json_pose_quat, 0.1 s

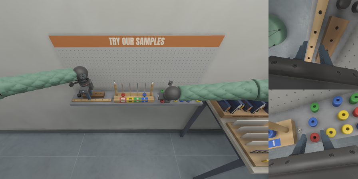R 694 -222 48, 57 0 -82, 0 -100 0, 41. L 705 327 60, 0 0 -100, 100 0 0, 34. Base. Head 0 44. Camera 145 0 670, 72 -1 -70, -1 -100 0
{"right": {"position": [0.694, -0.222, 0.048], "rotation": [0.001, -0.954, 0.002, -0.301], "gripper": 0.041}, "left": {"position": [0.705, 0.327, 0.060], "rotation": [0.001, 0.709, 0.706, -0.002], "gripper": 0.034}, "base": [0.000, 0.000, 0.000], "head": [-0.009, 0.764]}

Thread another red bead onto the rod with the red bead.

{"right": {"position": [0.695, -0.224, 0.037]}, "left": {"position": [0.706, 0.327, 0.060], "rotation": [0.002, 0.709, 0.706, -0.003]}, "head": [-0.007, 0.763]}
